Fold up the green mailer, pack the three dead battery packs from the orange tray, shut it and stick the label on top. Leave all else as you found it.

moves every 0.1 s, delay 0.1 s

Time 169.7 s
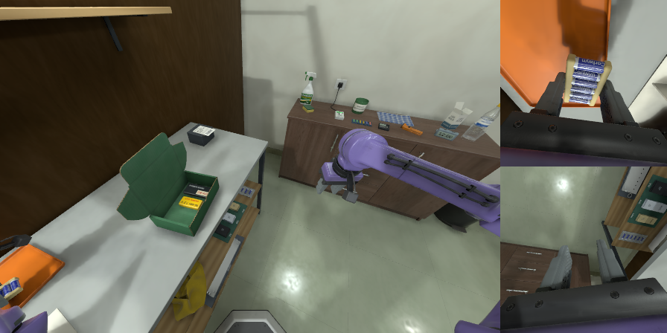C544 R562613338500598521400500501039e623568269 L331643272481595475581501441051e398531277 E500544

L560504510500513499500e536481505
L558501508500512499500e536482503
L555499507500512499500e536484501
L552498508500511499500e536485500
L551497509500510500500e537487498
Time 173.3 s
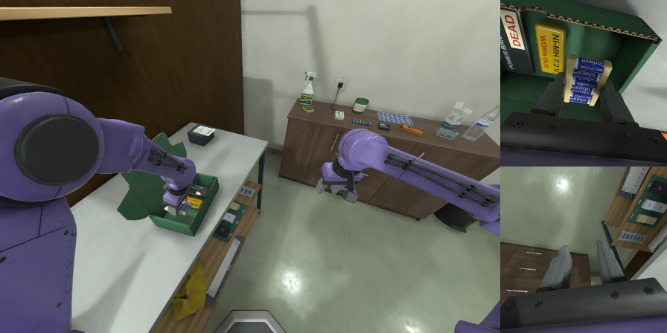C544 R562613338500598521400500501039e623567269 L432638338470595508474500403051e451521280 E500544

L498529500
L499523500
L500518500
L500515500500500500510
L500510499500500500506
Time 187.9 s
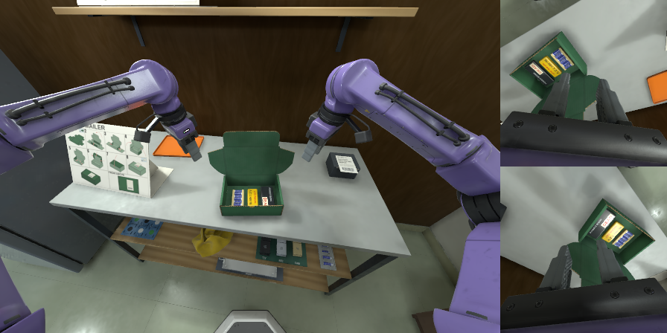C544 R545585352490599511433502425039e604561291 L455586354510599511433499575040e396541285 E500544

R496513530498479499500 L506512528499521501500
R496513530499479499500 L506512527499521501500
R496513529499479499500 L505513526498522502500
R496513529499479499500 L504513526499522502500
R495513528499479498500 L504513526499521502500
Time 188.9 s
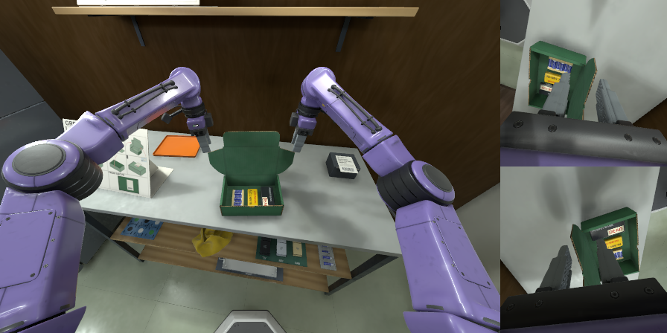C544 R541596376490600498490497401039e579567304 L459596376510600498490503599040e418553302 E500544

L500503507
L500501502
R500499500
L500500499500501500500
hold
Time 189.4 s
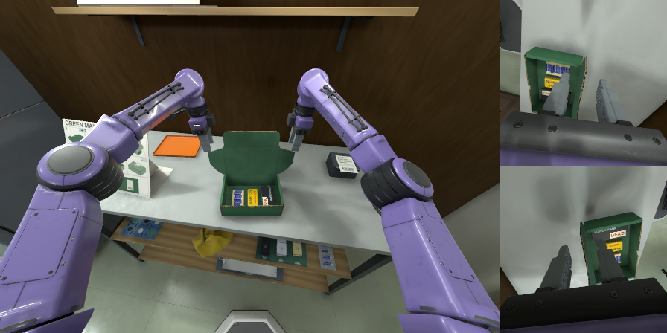C544 R540598380491600497500497400039e573567306 L459598380509600497499503600040e424555304 E500544

hold
hold
Le498507502
Le497513503
L500500500e498516504
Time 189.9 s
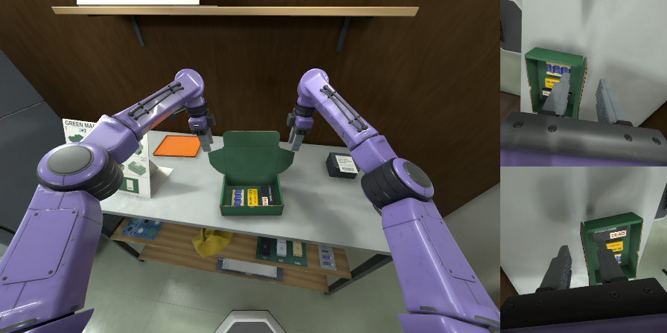C544 R540598380491600497500497400039e573567306 L459598380509600497500503600040e424556304 E500544

Le499516504
Le500515503
Le501517503
hold
hold
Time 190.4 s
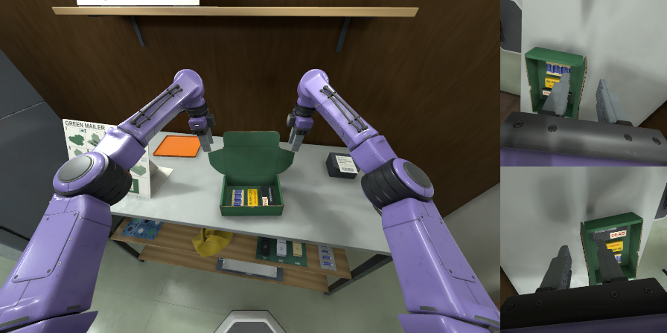C544 R540599380491600497500497400039e573568306 L459598380509600497500503600040e423563306 E500544

hold
L500500500
hold
hold
R499507500500499500497 L501507499500500500496
R499515499499499500494 L502514499500500500492
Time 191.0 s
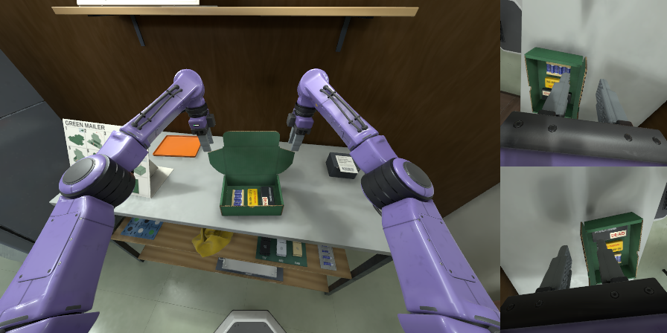C544 R540598380491600497500497400038e573567306 L459599380509600497500503600040e423565306 E500544

R499522499 L502521498499500500500e495514501
R499523499499500500497 L503523499
R499522499 L503523499499499500500
R500518499499500500500 L503519499
R500512499 L502511498
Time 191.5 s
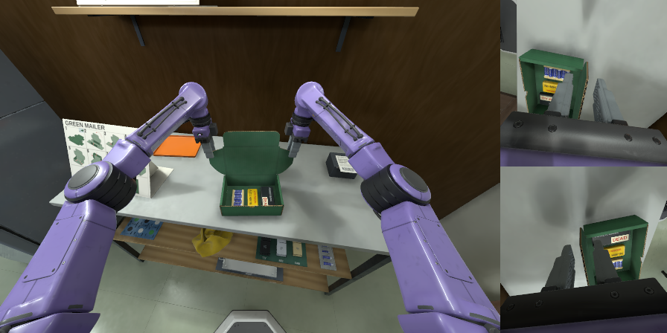C544 R540608379491600496500496400030e575572306 L460608379509600496500504600032e422570306 E500544

L501505498500500500497
hold
R500499500500500500470 L499500500500500500470
hold
L500500500
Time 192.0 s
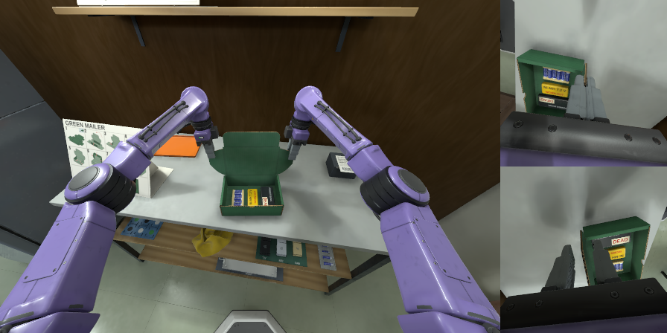C544 R540610379491600495500495400015e575573306 L461610379509600496499504600002e421571307 E500544

hold
R500500499500501500500
R500500498500504500500 L501500498500497500500
R499500496500508500500 L501500496499492501500
R499500494500513500500e510504498 L501500494499487501500
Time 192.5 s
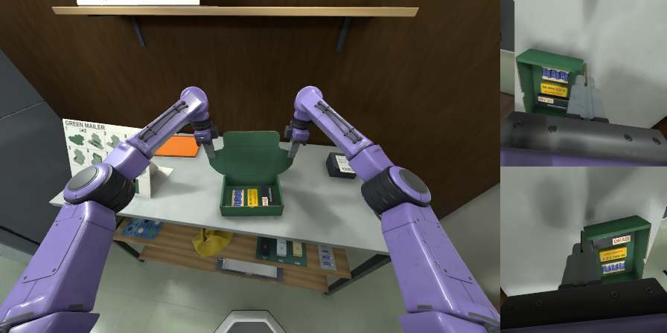C544 R540610379491600496496496400002e577573306 L461610379509600496495504600002e420571306 E500544

R499499492500517499500 L502500492499483501500
R498499491500520499500 L502500491500480501500
R497499491499521499500 L503500490499478501500
R497499491499522499500 L504500491499478501500e491498497
R496499491499522499500 L504500491499478501500e492497497
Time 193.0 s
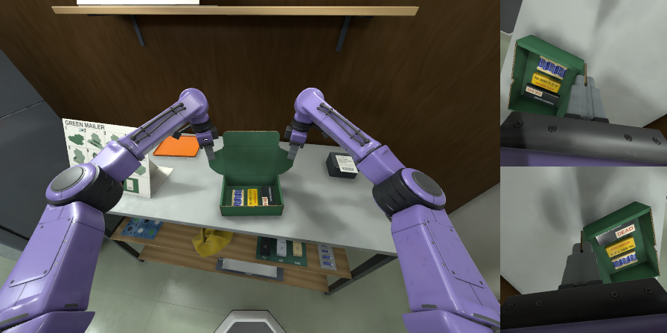C544 R539609376492600499470496405002e581573304 L461609375508600499469504595002e415569305 E500544

R496499491499522499500 L505500491499478501500e493496497
R495499491500522499500 L505500491499478501500e494496498
R494499492500522499500e506499498 L506500492499478501500
R494499492500522499500 L506500492499478501500
R494500492500521500500 L507500491501478501500
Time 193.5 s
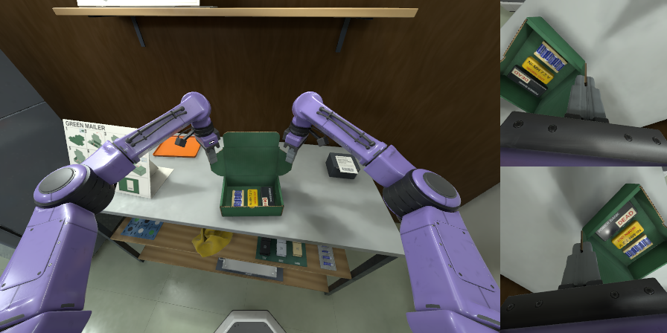C544 R537610372493600502436497423002e586572302 L463610371507600502436503577002e411568303 E500544

R493500491502521500500 L507501491502479501500
R493501490503521500500 L508501490503479500500
R493501490504522500500 L508501490504479500500
R492501491504521500500e509497496 L508502490504479500500e494495496
R492501492504521501500e507498496 L508502491504479500500e495497497
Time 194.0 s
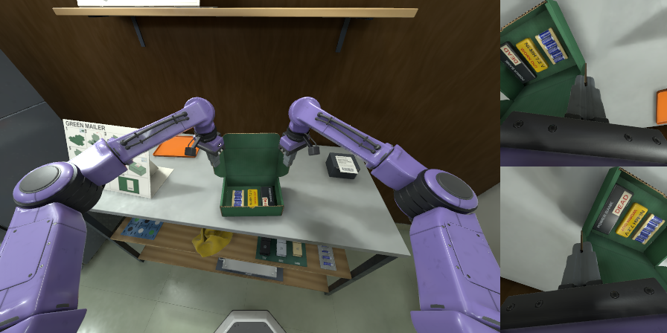C544 R534611368495600508416500446002e590570301 L466610368505600508416499554002e408565302 E500544

R492501492504521501500e505496497 L509502492504479499500
R492501492504521501500e506495496 L509502492504479499500
R492502492505521502500e504496498 L509503492505479498500
R491503492506521502500e505496497 L509503492506480498500
R492503492507520503500e507498496 L509504491507480497500
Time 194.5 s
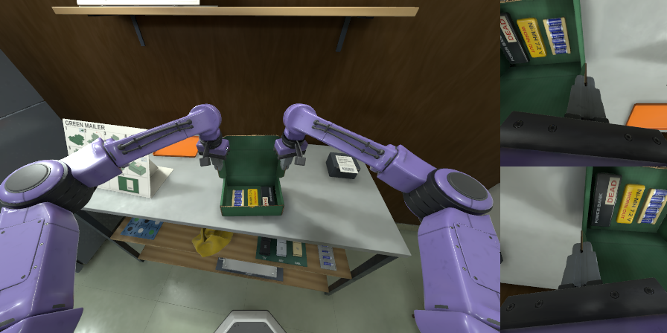C544 R531611364498599517403502476002e593568299 L470611364502599517403498523002e406563300 E500544

R492504491508519503500 L509505491508481497500
R493506490511518503500 L508507490511482497500
R494508488514515503500 L507509488514485497500
R496511486517511503500 L504512486517490497500
R498513484519506502500e519509489 L502514485519494498500e483505491
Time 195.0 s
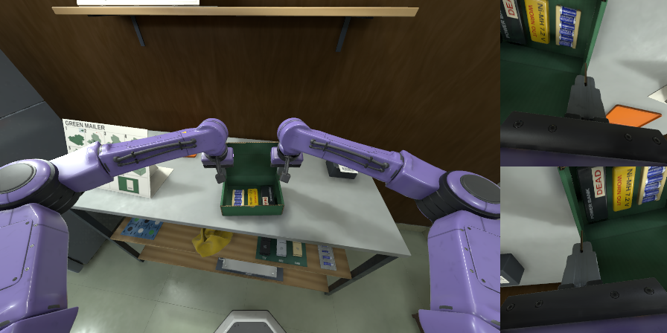C544 R527614360500594535400499504002e597567296 L474614359499594535400501495002e403560298 E500544

R499515484520503501500e518512489 L501516484519497499500e484508492
R500517485520501501500e516514490 L500518484520498499500e488510494
R500518486520501500500e514515491 L500519485520499500500e488510495
R501519487520500500500 L500520487520500500500e493513498
R501520488520500500500 L500521488520500500500e495516500
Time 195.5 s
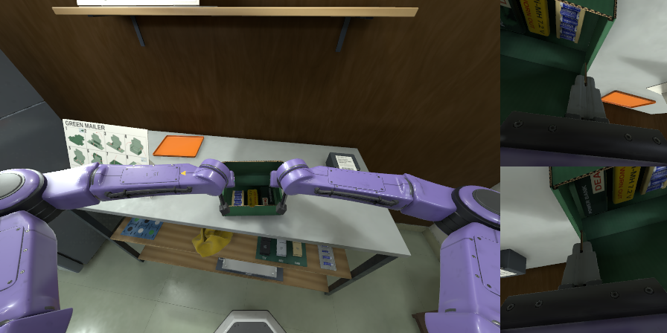C544 R527621353501577564400495507002e605573292 L474621353498577563400504492002e396563295 E500544

R500521490520500500500 L500522489520500500500e497519502
R500520492519501500500 L499522491520500500500
R500519494518501500500 L500521493518500500500
R500516495514500500500 L500517495514500500500
R500512496510500500500 L500513496510500500500
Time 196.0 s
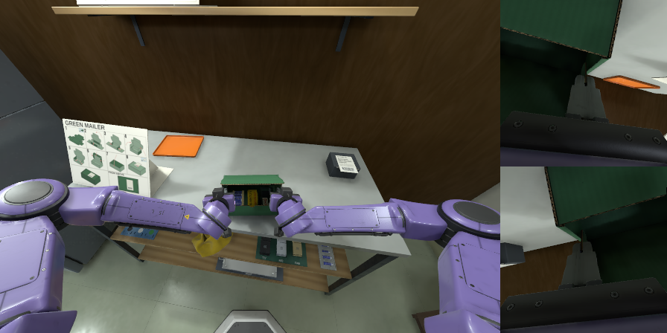C544 R527630349501553585400493505002e607582290 L474629349498553585400507494002e396571296 E500544

R500507498505500500500
hold
L499502499
hold
hold
R500500499499500500512
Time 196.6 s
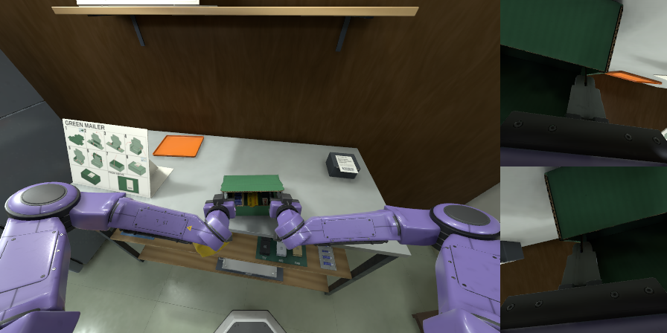C544 R527632349500546589400493504002e607585290 L474632349498546589400507495002e397575297 E500544

hold
hold
hold
R499497496
R499493488
R501489481499499501500
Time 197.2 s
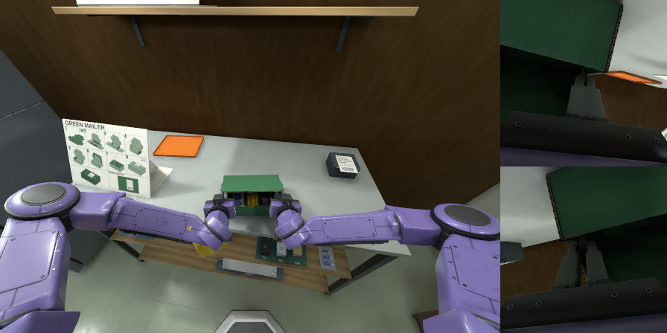C544 R527632348500547588400493504014e607585289 L474632348499546589400507495002e397575297 E500544

R504488479497498501500
R510491484494495502500
R516496493489491502500 L500502500499500500500
R521498499486488503500
R523498501484486504500
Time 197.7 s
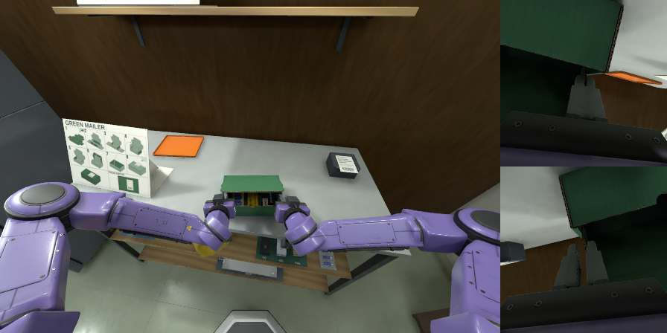C544 R530628341494553585400491499014e614581283 L474632348499546589400508495002e397575297 E500544

R522497501484486506500
R520495500484487507500 L500502500
R514494499484489509504
R508493498483491511500
R504492498483493512504
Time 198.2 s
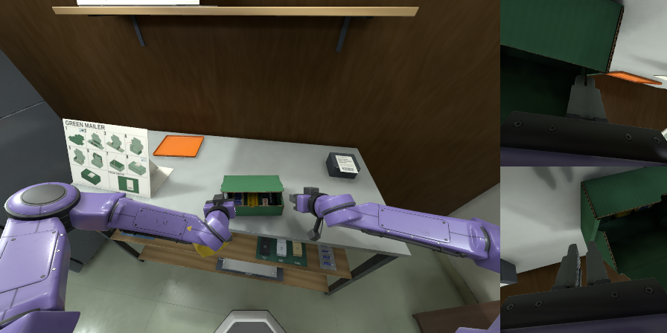C544 R539627341473570566404480482018e626575265 L474632349499546589400508495002e397575297 E500544

R502492498482493512500
R502492498482493512503
R502491497482493512500
R502490497483494513503
R501490496483493513500
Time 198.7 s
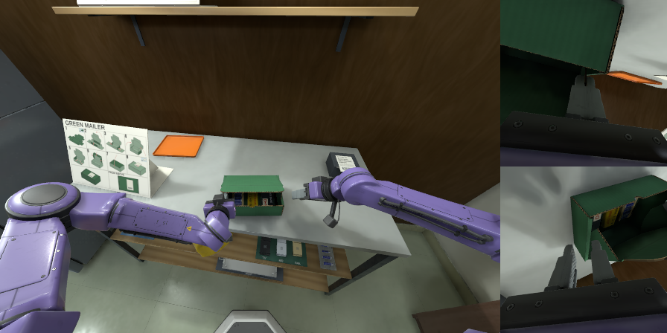C544 R541623340453578541412457481025e628573261 L474632348499546589400508495002e397575297 E500544

R501491496483494513500
R500491496483494513500
R498491496484496514503
R496492497485499516500
R494494497485502517500
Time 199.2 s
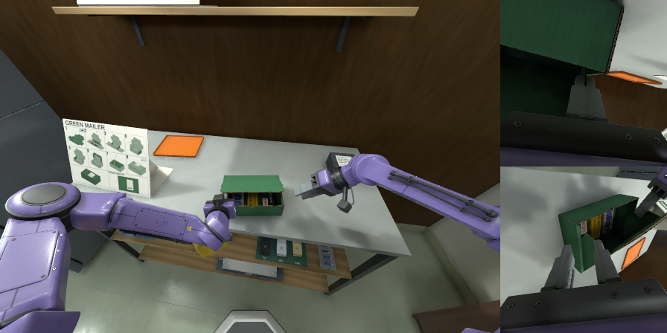C544 R541619338435574516424436487031e627573262 L474632348499546589400508495002e397575297 E500544

R494495497485503517500
R494495497486503517500
R494494497486503517500
R494494497486503517500
R495494498486503516500
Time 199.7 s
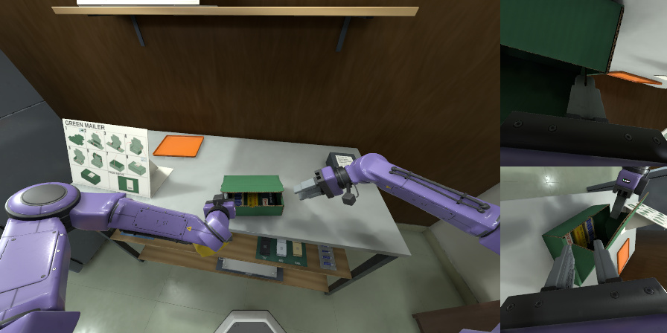C544 R538616337418557504444418507031e627575263 L474632348499546589400508495002e397575297 E500544

R495494498486503516500
R495493498486503517500
R495493498486503517503e499511501
R496493499486503517500
R496493499486503517500
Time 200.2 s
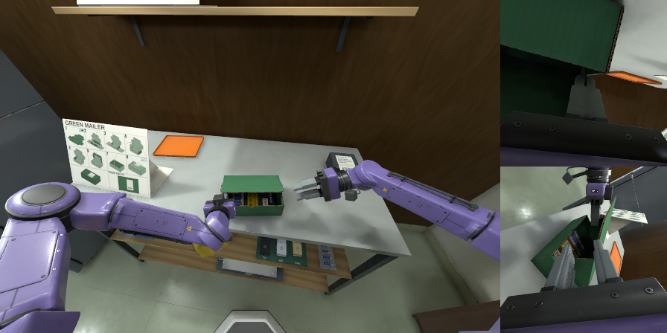C544 R536613336405531498470410530034e626579264 L474632348499546589400508495002e397575297 E500544

R496493499486503517500
R496494499486503516500
R495494499486503516500
R489495499489503513497
R480497499493502509500
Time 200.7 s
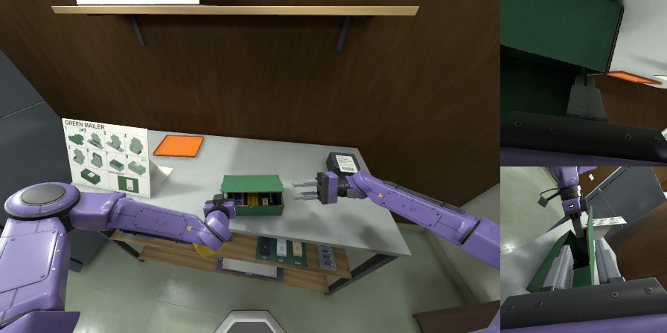C544 R534610336400506499494414551034e626583265 L474631348499546589400508495002e397575297 E500544

R474498499497501504497
R473499499
R479500500
R489500500500500500500
hold
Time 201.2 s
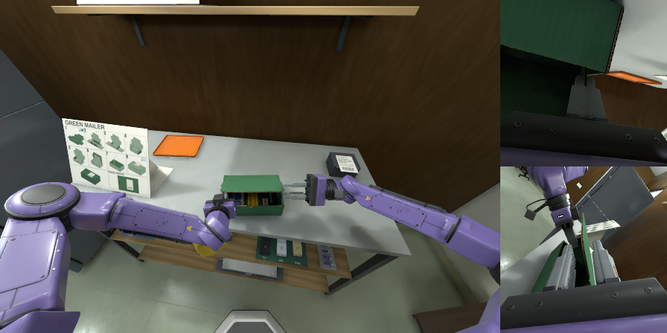C544 R523609336400500500500416554028e623584270 L474631348499546589400508495002e397575297 E500544

hold
R500500500500500500472
hold
hold
hold
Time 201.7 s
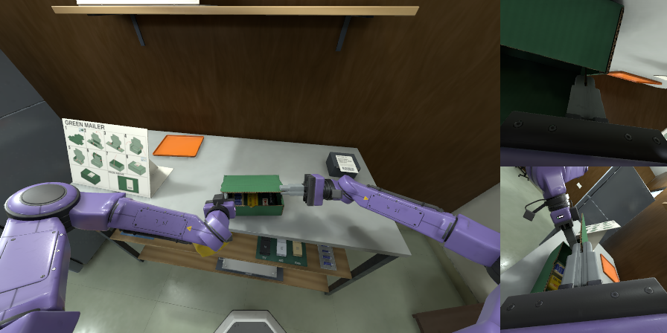C544 R523609336400500500500416554002e623584270 L474631348499546589400508495002e397575297 E500544

hold
hold
L499501500498500501512
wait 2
L500500501
L500498496
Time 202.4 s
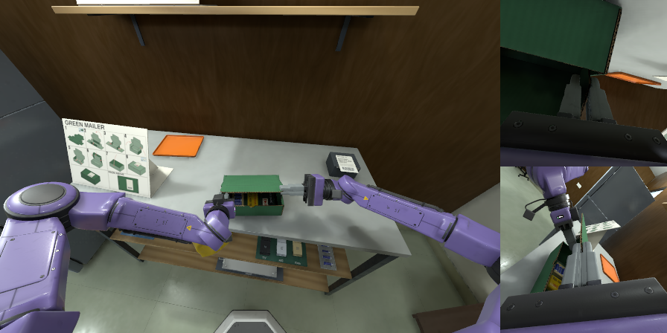C544 R523609336400500500500416554002e623584270 L474632348498547588400507494014e397575297 E500544

L501494488
L500490482499501499500
L497488480498502499500
L491491484495505498500
L485495492491508498500
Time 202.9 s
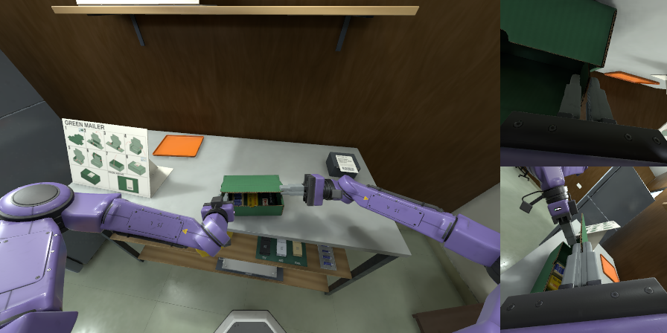C544 R523609336400500500500416554002e623584270 L474628342501549587400508496014e393573294 E500544

L480498498487511497500
L478498501485513496500
L478497501485513495500
L480497501487512495500
R500501500502500500500 L485495501490511499506
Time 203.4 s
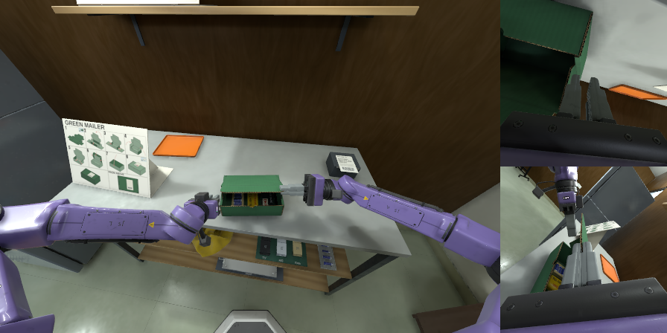C544 R523609336400500500500416554002e623584270 L466627341516563576401513510014e379568280 E500544

R500502499505500500500 L492492503492510505500
R500504498510500500500 L497487505494510511510
R500506497515500500500 L499484507495511514500
R500508497519500500500 L499482507495512516507
R500509497521500500500 L498481507494513517500
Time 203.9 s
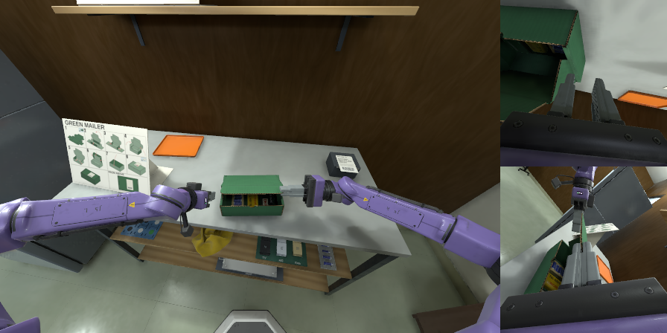C544 R523610335400500500500411545002e623585269 L461623343521574564403506525027e375564273 E500544

R500509498522500500500e500509497 L498481508494513517508
R500509498522500500500 L498481508494513517500e513481511
R500509499522500500500 L500482507494513517507e514483512
R500509500523500500500 L503484505495514516500
R499509500523500500500 L509487504495515515505
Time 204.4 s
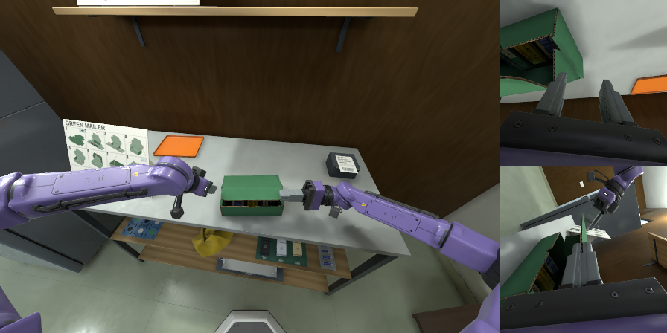C544 R523614334400500500500401514002e623588268 L461615346513583554412485544049e381556277 E500544

R499509501523500500500 L516491502496516514500
R500509501522500500500 L522496499496517512504
R500509502522500500500 L526499497496519511500
R500509502522500500500 L528500497496519510504
R500509503522500500500 L529500497496519510500e524495519
